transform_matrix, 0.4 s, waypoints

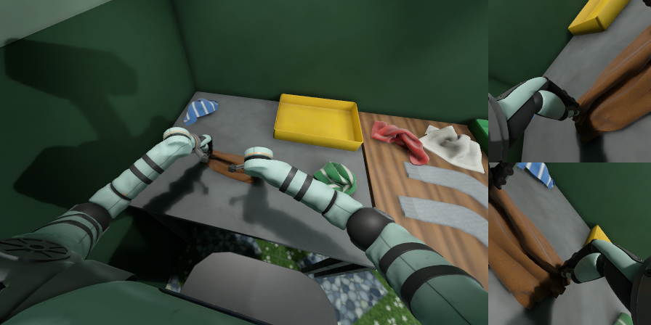R 503 83 831, 9 1 -100, 99 9 9, 0, tips 12 36 104, 18 40 105, 3 39 106. L 519 279 830, 9 -1 -100, -99 10 -9, 0, tips 13 -33 105, 18 -41 105, 3 -37 105. Base. Head 14 49. Camera 120 21 1382, 56 16 -81, 25 -97 -2
right matrix: -0.090 0.992 0.087 0.503 0.996 0.090 0.006 0.083 -0.002 0.087 -0.996 0.831; gripper: 0.000; thumb: 0.012 0.036 0.104; index: 0.018 0.040 0.105; middle: 0.003 0.039 0.106
left matrix: -0.104 -0.991 0.085 0.519 -0.995 0.103 -0.013 0.279 0.004 -0.086 -0.996 0.830; gripper: 0.000; thumb: 0.013 -0.033 0.105; index: 0.018 -0.041 0.105; middle: 0.003 -0.037 0.105
base: 0.000 0.000 0.000
head: 0.250 0.848

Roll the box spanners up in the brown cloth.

right thumb: 0.017 0.067 0.084; index: 0.015 0.017 0.091; middle: 0.005 0.027 0.098
left matrix: -0.103 -0.991 0.085 0.519 -0.995 0.103 -0.013 0.280 0.004 -0.086 -0.996 0.830; thumb: 0.018 -0.068 0.085; index: 0.014 -0.018 0.091; middle: 0.005 -0.026 0.098
base: 0.057 0.000 0.000
head: 0.248 0.848
